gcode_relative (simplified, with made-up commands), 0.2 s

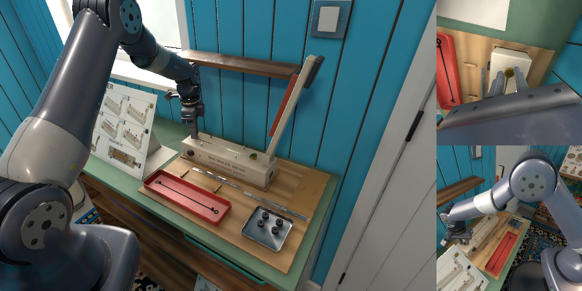R 598 -187 104, 0 0 -100, 100 -10 0, 24. Base. Camera -168 -311 600, 81 4 -59, 1 -100 -6

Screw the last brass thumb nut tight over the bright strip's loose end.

G91 G1 X-0.4 Y-0.1 Z0.8 A0.0 B0.0 C24.6 S24.5
